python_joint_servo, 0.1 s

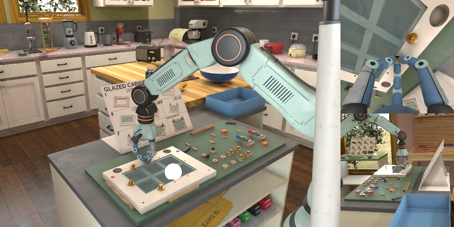R joints -19 40 80 -3 52 22, 542 194 56, 1 0 -100, 100 -1 1, 7, tips 0 -10 146, 10 5 146, -11 6 146. Torso joints 274. Base. Camera -227 728 586, 71 -60 -35, -64 -77 0
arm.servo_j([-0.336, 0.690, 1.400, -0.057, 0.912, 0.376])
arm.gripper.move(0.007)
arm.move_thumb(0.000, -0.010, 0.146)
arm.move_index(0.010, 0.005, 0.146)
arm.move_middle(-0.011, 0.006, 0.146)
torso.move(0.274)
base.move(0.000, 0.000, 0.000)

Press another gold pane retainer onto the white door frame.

arm.servo_j([-0.335, 0.710, 1.398, -0.058, 0.896, 0.376])
arm.gripper.move(0.000)
arm.move_thumb(0.000, -0.003, 0.142)
arm.move_index(-0.001, -0.001, 0.140)
arm.move_middle(-0.001, 0.001, 0.140)
